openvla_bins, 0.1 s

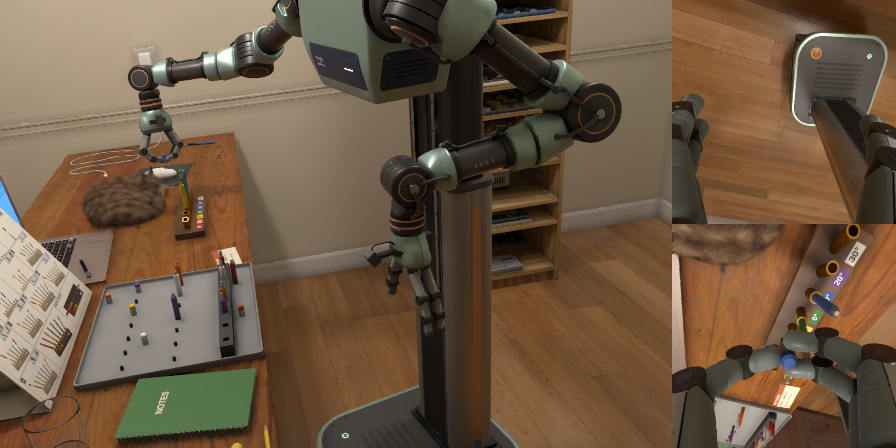R -478 -172 1767, 17 95 25, 80 -28 53, 0, tips 0 -10 128, 12 8 131, -12 6 130. L 134 144 1112, 9 91 40, -40 -34 85, 126, tips 0 75 145, 12 -74 147, -12 -74 147. Base. Camera 1429, -9 -91 -40

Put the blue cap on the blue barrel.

134 123 136 129 134 129 1 128 128 128 128 128 128 128 128 128 128 128 128 128 128 128 255 128 128 128 128 128 128 128 128 128 128 128 128
